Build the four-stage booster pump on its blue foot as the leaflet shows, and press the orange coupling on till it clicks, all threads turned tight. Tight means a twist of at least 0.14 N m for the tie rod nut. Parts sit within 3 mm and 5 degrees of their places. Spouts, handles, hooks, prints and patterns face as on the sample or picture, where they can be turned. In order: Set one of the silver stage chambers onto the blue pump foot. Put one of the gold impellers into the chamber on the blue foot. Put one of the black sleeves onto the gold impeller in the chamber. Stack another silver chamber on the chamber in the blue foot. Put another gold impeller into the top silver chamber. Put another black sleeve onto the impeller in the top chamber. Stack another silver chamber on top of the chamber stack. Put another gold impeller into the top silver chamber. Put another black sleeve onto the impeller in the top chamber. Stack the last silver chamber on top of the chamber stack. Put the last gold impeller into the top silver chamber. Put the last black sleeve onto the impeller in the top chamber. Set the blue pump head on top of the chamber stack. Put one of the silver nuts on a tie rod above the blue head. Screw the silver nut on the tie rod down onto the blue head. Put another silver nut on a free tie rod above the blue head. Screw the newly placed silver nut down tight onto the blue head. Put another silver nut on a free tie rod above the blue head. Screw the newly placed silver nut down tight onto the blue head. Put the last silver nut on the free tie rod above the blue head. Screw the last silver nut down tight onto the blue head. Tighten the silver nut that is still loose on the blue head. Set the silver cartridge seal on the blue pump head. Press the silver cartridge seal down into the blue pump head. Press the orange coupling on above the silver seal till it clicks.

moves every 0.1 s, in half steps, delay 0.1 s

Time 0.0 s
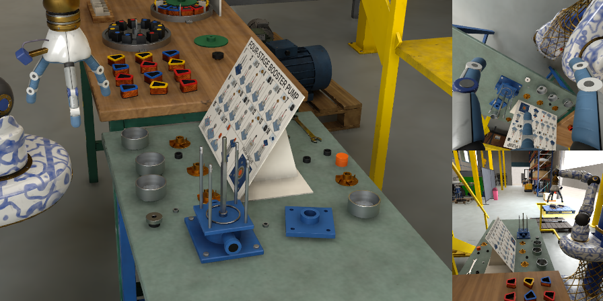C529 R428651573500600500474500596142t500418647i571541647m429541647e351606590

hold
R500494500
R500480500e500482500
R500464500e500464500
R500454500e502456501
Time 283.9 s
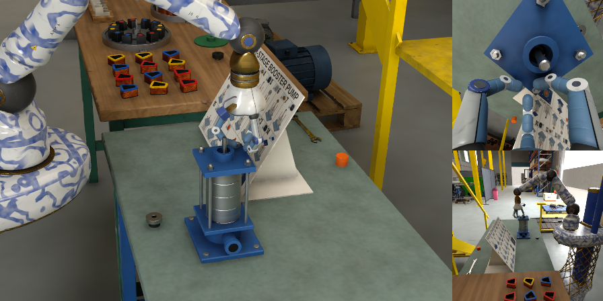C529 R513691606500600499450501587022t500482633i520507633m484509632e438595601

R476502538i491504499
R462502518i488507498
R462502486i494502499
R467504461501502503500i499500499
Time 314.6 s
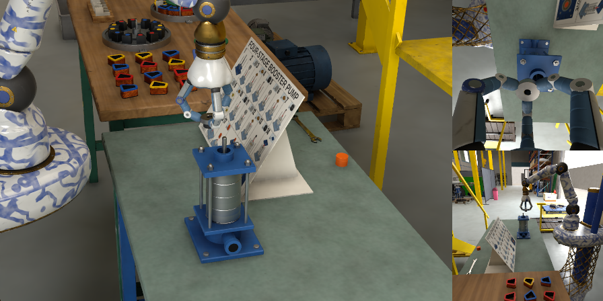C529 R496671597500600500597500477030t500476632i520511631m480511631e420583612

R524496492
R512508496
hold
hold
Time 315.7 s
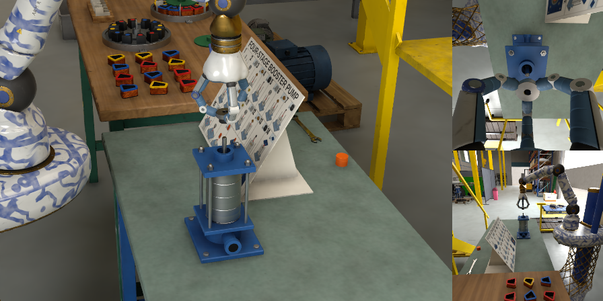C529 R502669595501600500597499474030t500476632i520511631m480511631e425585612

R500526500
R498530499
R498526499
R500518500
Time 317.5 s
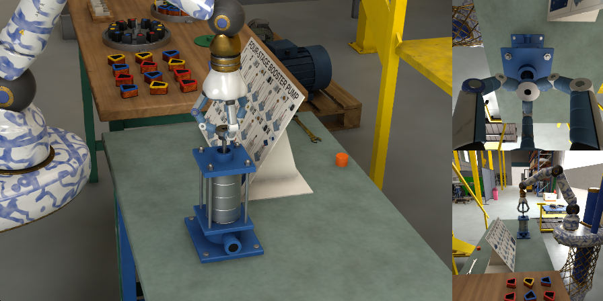C529 R502679595501600500597499474030t500476632i521510632m480511631e428587612

hold
hold
hold
R500514500501502504500
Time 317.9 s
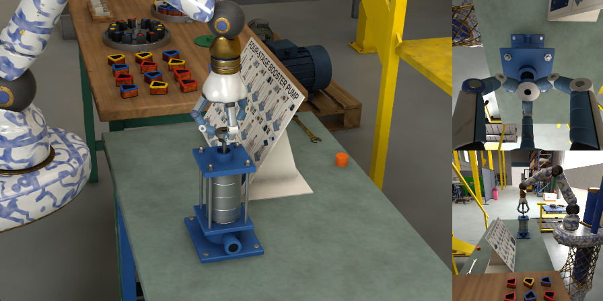C529 R502680595501600500597499474030t500476632i521510632m480511631e428587612

R500528500501502509500
R502530501502500507500
R499524502501498504500i485491490m512493493
R497524501
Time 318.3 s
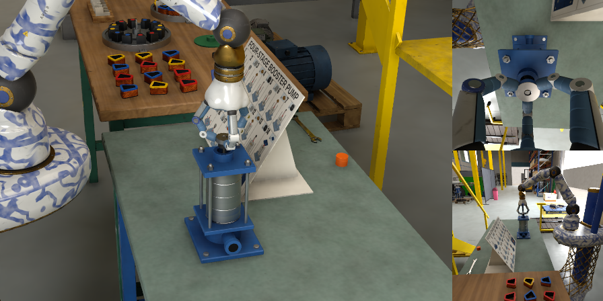C529 R502684595496600501596504474030t500477631i521510632m481511631e431589611

R500524500t500508496i488493493m509494496
Rt500503499i496497499m504498499
Rt500499500i500500501m500501500
R497506501t500499500i501500501m500501500
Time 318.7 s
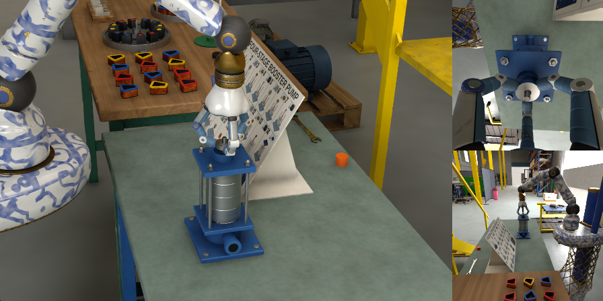C529 R502687595496600501597504474031t500476631i521511632m480511631e433590611

Rt500498500i501500500m499501500
Rt500498500i502501500m499501500
Rt500496500i503501500m498502500
R500500500t500498500i503501499m498502499
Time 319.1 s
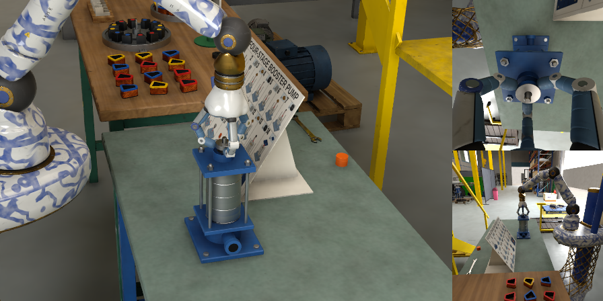C529 R502688595495600501597505474036t500474631i523512633m478512632e433590611

Ri502501499
Ri501501500m498501501
R500498500t500499501i500502500
R500492500
R500484500499500497500t500499501i500501500
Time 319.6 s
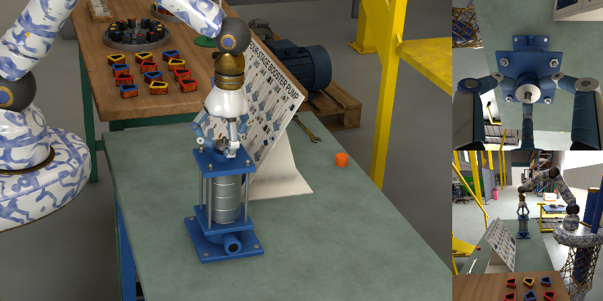C529 R502687595495600501597505474041t500471632i525514632m475514632e433590611

R500478500498500493500
R500474500498500493500m499500500
R500478500499500496500
R502486501
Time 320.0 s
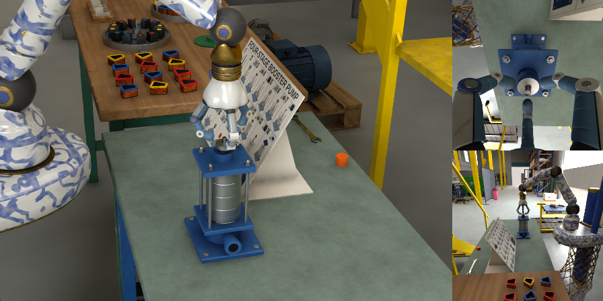C529 R502683595499600500597500474042t500471632i525514632m475514632e430588612

hold
R500498500
Rt500503500i498499500m502499500
Rt500509500i493496500m507496500
Rt500512500i490494500m510495500
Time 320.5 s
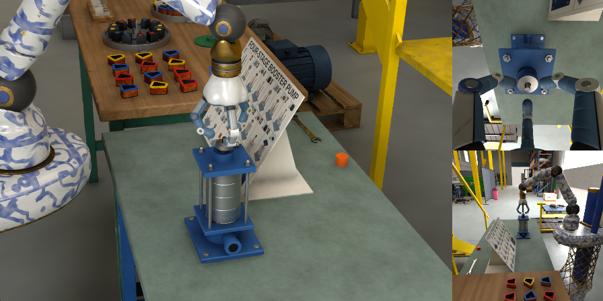C529 R502681595500600500597500474040t500472632i524514632m475514632e429587612

Rt500510500i490494500m510495500
Rt500500499i497498498m503498498
Rt500497500i499500500m501499500
Rt500501501i498499501m502499501
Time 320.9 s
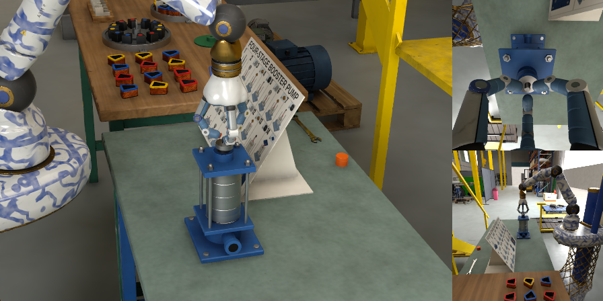C529 R502681595500600500597500474021t500481632i515509631m484509631e429587612

Rt500503501
Rt500504500
Rt500505497i494496496m507496496
Rt500502500i500500499m501499500
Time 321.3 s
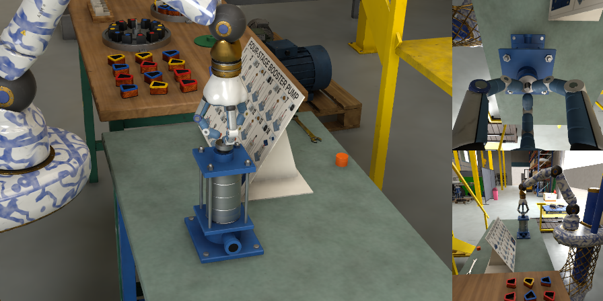C529 R502681595500600500597500474016t500483633i513508633m486508633e429587612

hold
Ri502502502
Ri501501501
Rm499501500
hold
R500508500
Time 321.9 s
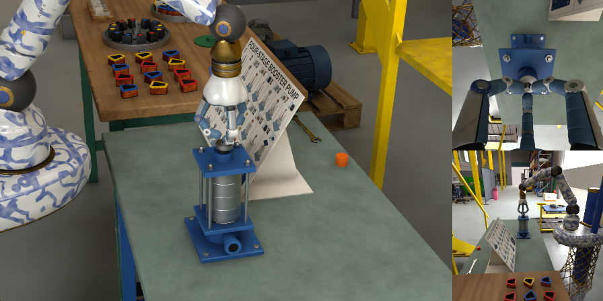C529 R502681595500600500597500474014t500485633i513508632m487507633e429587612

R500516500
R500518500
R500518500
R500520500t500499500
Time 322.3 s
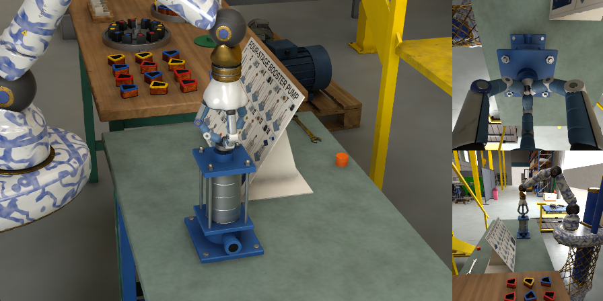C529 R502684595500600500597500474014t500485632i513508632m487508632e430588612

R500520500t500499501
R500514500
Rt500499501i501500501
Ri501500502m499500502
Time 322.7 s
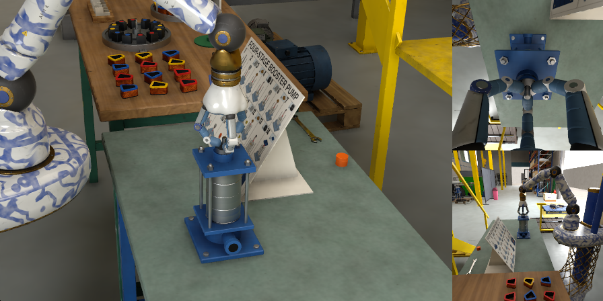C529 R502686595500600500597500474014t500485632i513508632m487508631e431588612

Rt500498502
R500508500
R500496500
R500478500i501501502m499501502
R502448501
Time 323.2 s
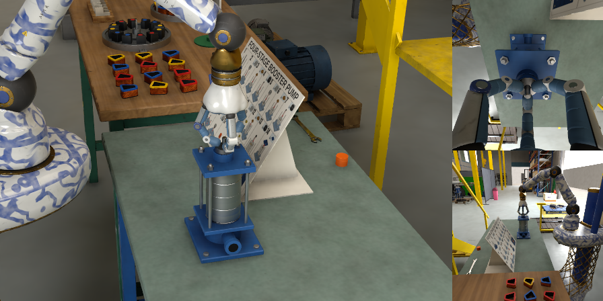C529 R502685595500600500597500474016t500484633i514508633m486508633e430588612

R507426505t500498500i502501500m498501500
R534438523t500493499i507504499m493504499
R565462543t500487500i511507499m489506499
R582482555
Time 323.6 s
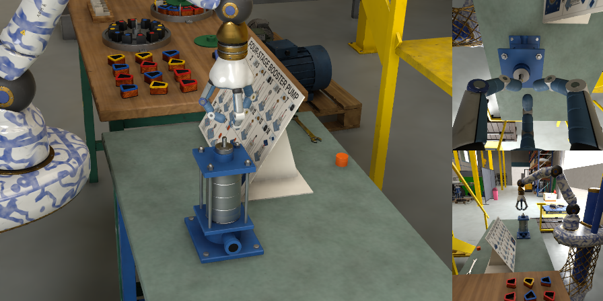C529 R507672599500600500597500474025t500479633i517510633m483510633e429587613

R585490558t500494500
R584492556t500498499m497502500
R584494556
R574494548
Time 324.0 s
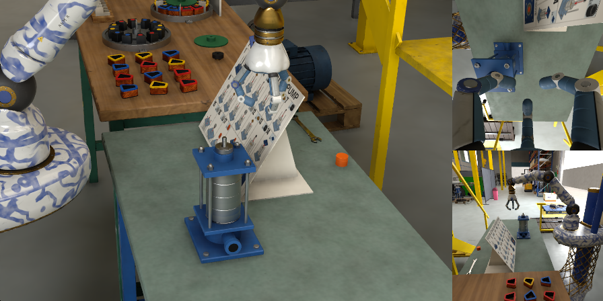C529 R526669611499600500597501474042t500471633i525515633m475514633e443597616

R558496540
R541498528
R526498516
R512498507
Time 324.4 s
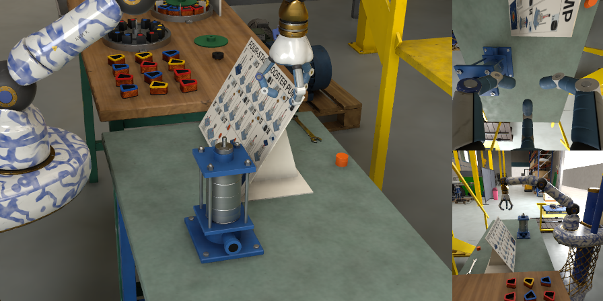C529 R537669619499600500597500474043t500470632i525515633m475515633e455610619

hold
hold
hold
B503499502
R500500500 B509497506
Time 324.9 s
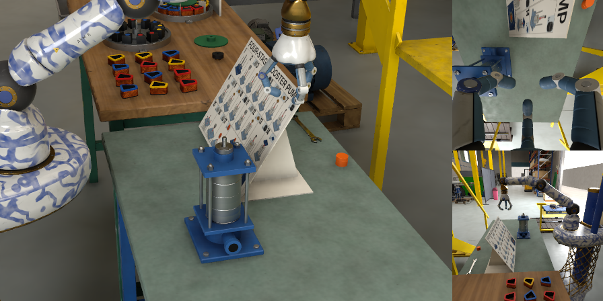C529 R538668620500600500597500474043t500470632i525515633m475515633e457612619

B516496511
B522495515
B528493519
B533491522
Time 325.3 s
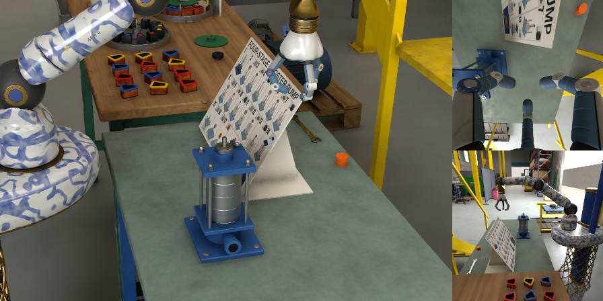C529 R544668626500600500597500477043t500470632i525515633m475515633e463612624

B536491524
B538491526
B540490527
B540490528
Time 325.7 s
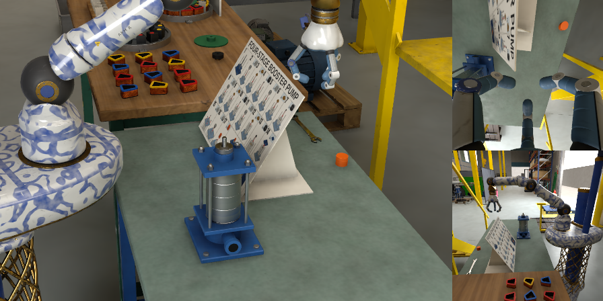C529 R557668643500600500599500484043t500470632i525515633m475515633e477612635

B540490528
B538491526
B535491524
B532492521
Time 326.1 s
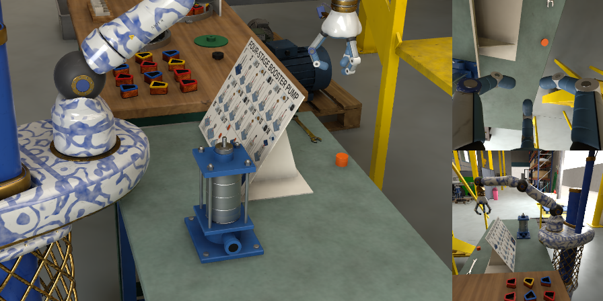C529 R571668664500600500600500493043t500470632i525515633m475515633e491612649

B527493518
B521495514
B515496511
B509497506
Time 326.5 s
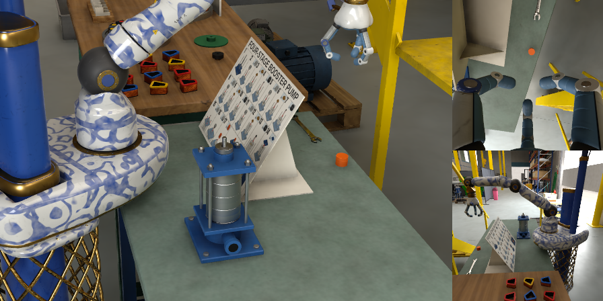C529 R579669678500600500600500498043t500470632i525515633m475515633e501613659

hold
hold
hold
hold
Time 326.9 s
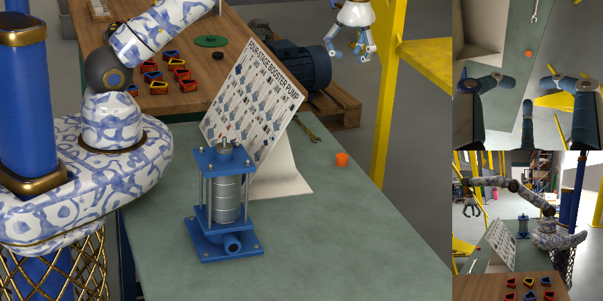C529 R581668681500600500600500499043t500470632i525515633m475515633e502613660

hold
hold
R500516500500498500500
R500536500500494500500
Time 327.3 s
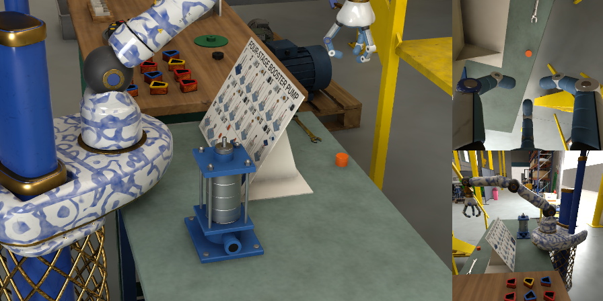C529 R581668681500600500600500499043t500470632i525515633m475515633e502612660

R500560500500492500500
R500582500500488500500
R502600501500486500500
R502606501501484498500
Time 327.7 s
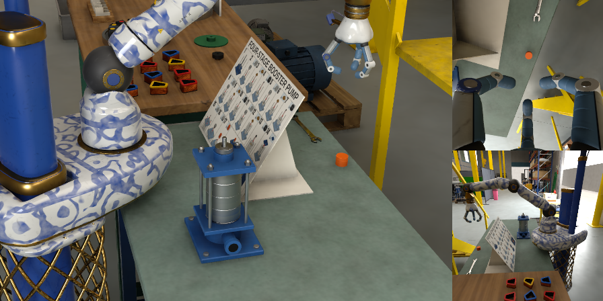C529 R581681681500600500600500506043t500470632i525515633m475515633e503613661

R499608502501484498500
R499608502500484500500
R500608500500484500500
R502604501501486498500
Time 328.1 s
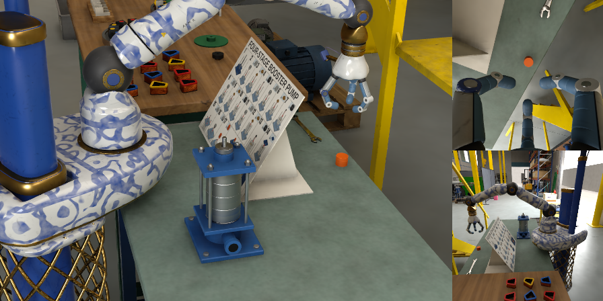C529 R581705681499600500598501518043t500470632i525515633m475515633e506619662

R500590500501490498500
R500576500501494498500
R500554500500496500500
R500532500
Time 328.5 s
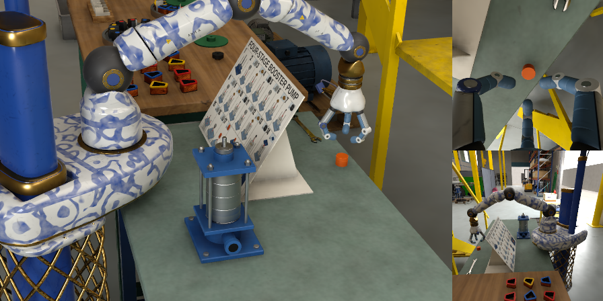C529 R581726681500600500597500526043t500470632i525515633m475515633e511628663

R500514500
hold
hold
hold
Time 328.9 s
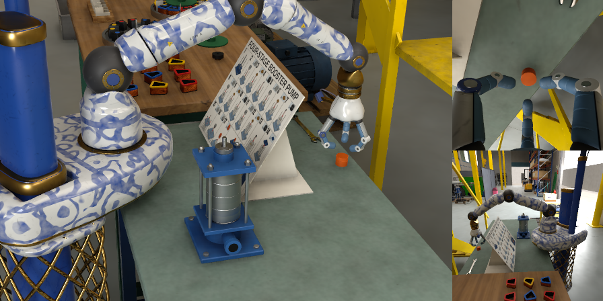C529 R581730681500600500596500527043t500470632i525515633m475515633e512630663

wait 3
R499512502
R501526503
R501536503
R502540501
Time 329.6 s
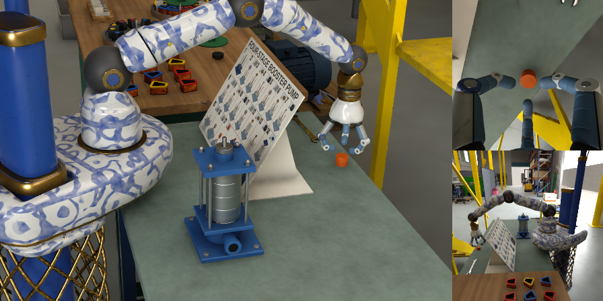C529 R582733682500600500596500527043t500470632i525515633m475515633e512632664

R500534500
R500524500
R500512500
R500504500
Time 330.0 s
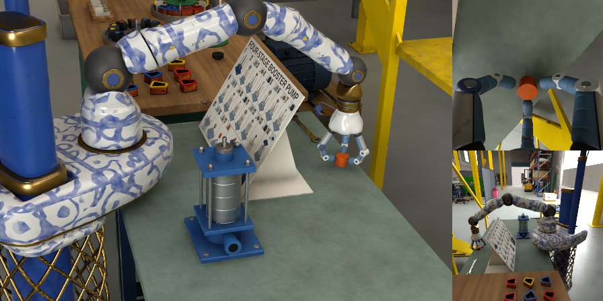C529 R582741682500600500596501527043t500470632i525515633m475515633e514637664

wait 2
Ri498498500m502499500
Rt500502500i496497500m504497500
Ri496497500
Rt500506500i496497500m504497500
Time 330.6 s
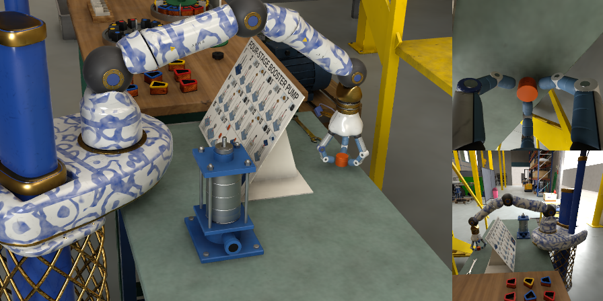C529 R582741682500600500596500527040t500471632i524514633m476514633e514637664

Ri496498500m504498500
Rt500504500i495498500m505498500
Rt500503500i495498500m505498500
Rt500499500i499500499m501500499
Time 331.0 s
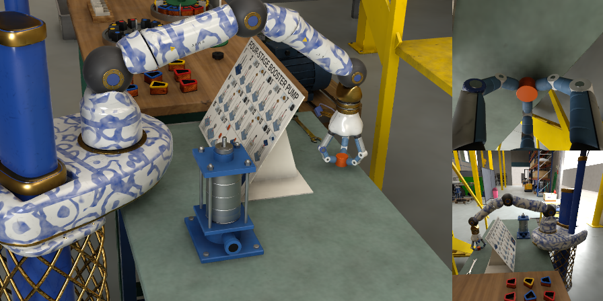C529 R582741682500600500596500527029t500476633i519511633m481511633e514637664

Rt500506496i489494493m511494493
Rt500514491i480488484m520489484
R500498500t500520487i474485477m525486477
R500484500t500519488i476486479m524486479
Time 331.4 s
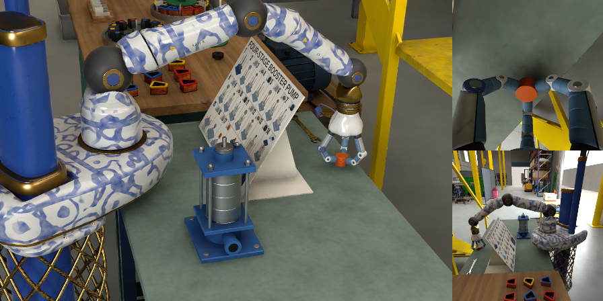C529 R582741682500600500596500527026t500477632i517509631m483510632e514637664

R500468500
R500442500
R500420500
R500406500
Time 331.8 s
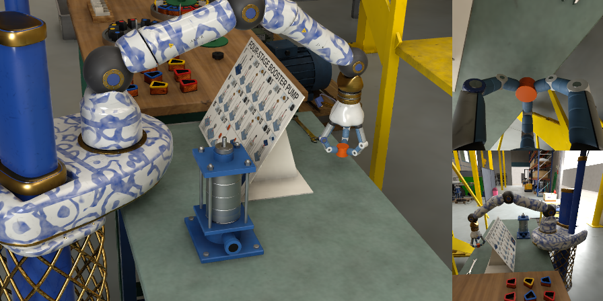C529 R582732682500600500596500527026t500477632i517510631m482510632e512633664

R500398500
R499396497
R498396495
R491398488500502500500
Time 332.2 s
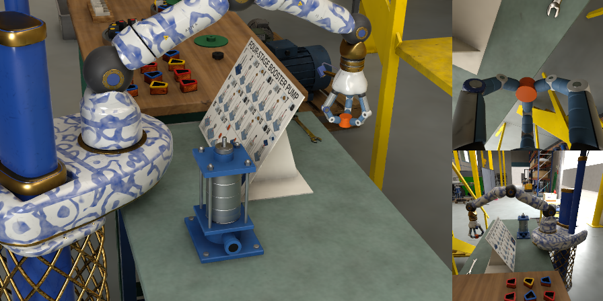C529 R582709681500600500596500527026t500478632i517510631m482510632e508622662

R487402478500504500500
R477406464500506500500
R468414452499508502500
R460426441499512502500
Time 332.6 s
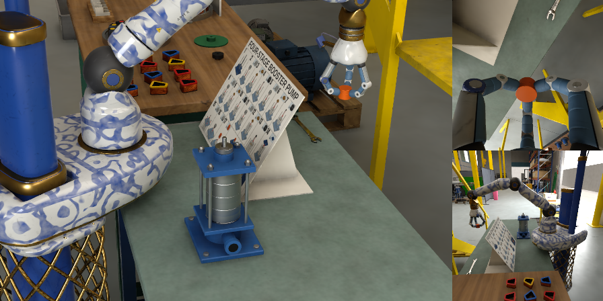C529 R578688675501600500597499523026t500478632i517510631m482510632e501610658

R456438433499514502500
R450446427499514502500
R445456423499514502500
R441462421499514502500
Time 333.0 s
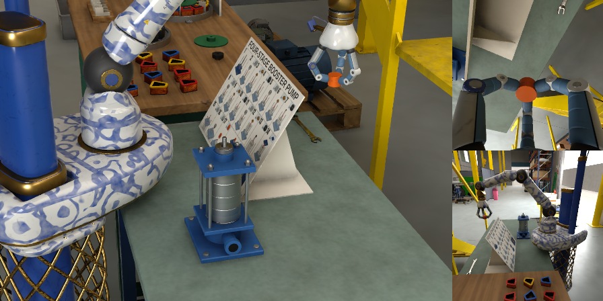C529 R567675660501600500599499513026t500478632i517510631m482510632e490597651

R441468421499514502500
R437474422499514502500
R432478422499514502500
R431482426499512502500
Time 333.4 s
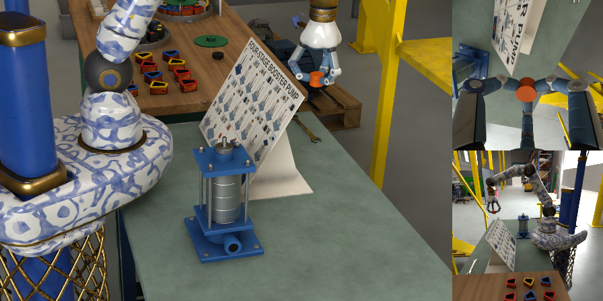C529 R554668643500600500600500503026t500478632i517510631m482510632e476587644

R429488425497512501500
R427492427497514501500
R424496428500514500500
R423498430500512500500t500519487i477486481
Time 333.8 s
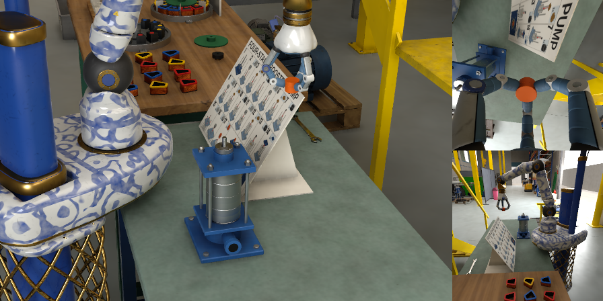C529 R538666627501600500600499493026t500478632i517510631m482510632e462581639

R423500432499512502500
R423500432499512502500
R423500432499512502500
R423500432499512502500
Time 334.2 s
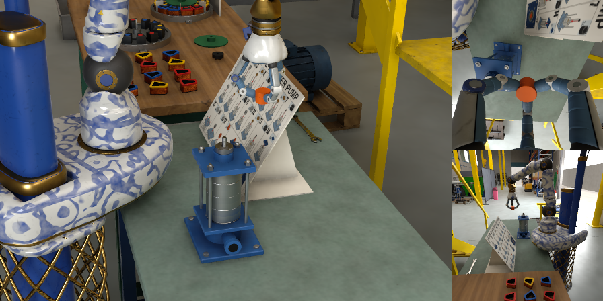C529 R520666612501600500599499484025t500478632i517510631m482510632e448578636

R426500433499512502500
R438500442499510502500
R451504454499508502500
R470512472497506501500
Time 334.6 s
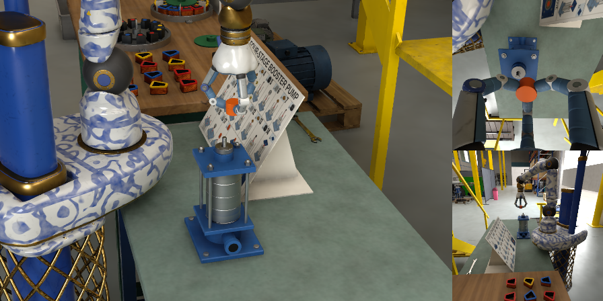C529 R505666598501600501597499476025t500478632i517510631m482510632e438577634

R486518486
hold
R500504500
hold
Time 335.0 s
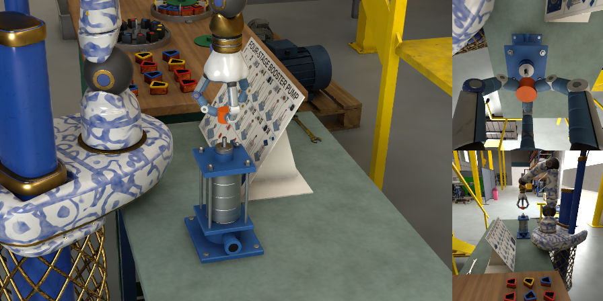C529 R502669595501600500597499474025t500478632i517510631m482510632e436577634

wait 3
Rm524485478
hold
hold
R500508500501500503500
R500518500501500504500
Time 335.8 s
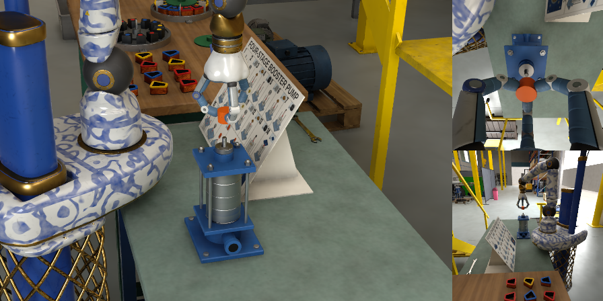C529 R502669596500600500597500474025t500478632i517510631m482510632e436577634

R500528500498500506500
R500532500498500506500
R500526500
R500518500501500503500
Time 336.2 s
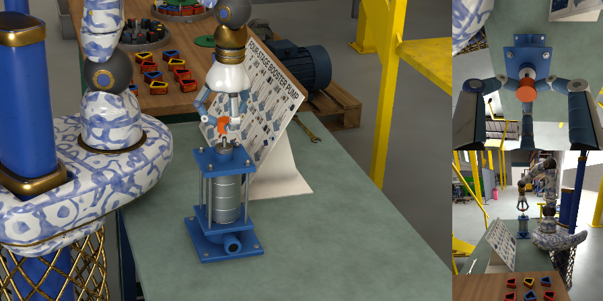C529 R502675595496600499596503474025t500478632i517510631m482510632e441577634

R498508499
Rt500519486
Ri478485482
hold
hold
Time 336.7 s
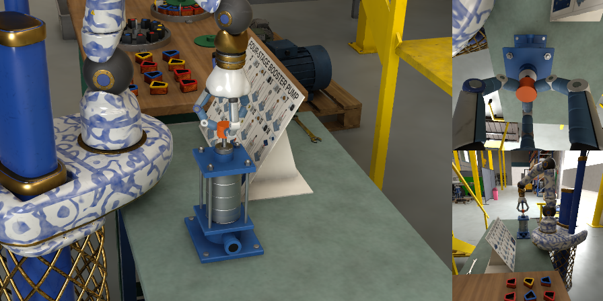C529 R502677595495600499596504474025t500478632i517510631m482510632e443577633

hold
hold
R500502500498500499500
R501504503497500501500
R501506503497500501500
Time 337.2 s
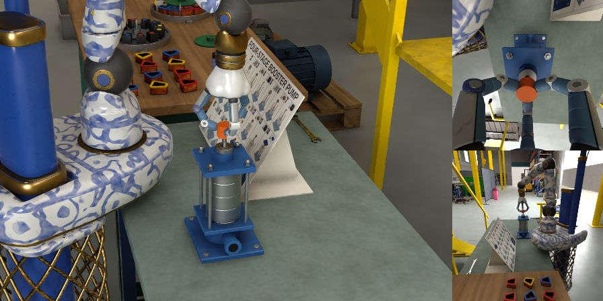C529 R502678595496600499596504474025t500478632i517510631m482510632e443577633

R500508500m523484478
R498508499
R500508500
R502508501
